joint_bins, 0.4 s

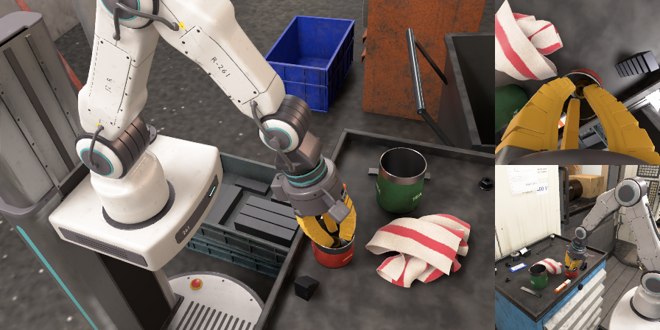R joints -3 22 123 17 -150, 473 20 1012, 31 1 -95, -43 -89 -15, 17. Torso joints 542. Camera 601 -440 1645, -37 62 -69, 90 41 -12

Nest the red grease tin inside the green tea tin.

127 118 121 146 129 54 128
